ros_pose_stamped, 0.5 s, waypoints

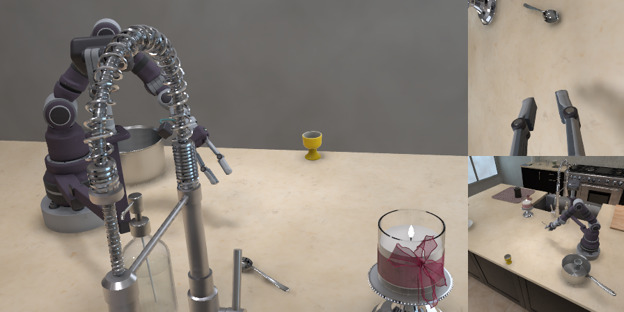R 244 -232 119, 19 -68 -71, -76 36 -55, 24. Camera -255 -1300 671, 41 82 -40, 87 -48 -9
pose: {position: {x: 0.2443, y: -0.2324, z: 0.1191}, orientation: {x: 0.426, y: -0.820, z: 0.374, w: 0.076}}
gripper: {position: 0.0240}

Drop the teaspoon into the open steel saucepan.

pose: {position: {x: 0.2039, y: -0.3590, z: 0.0780}, orientation: {x: 0.641, y: -0.610, z: 0.394, w: 0.249}}
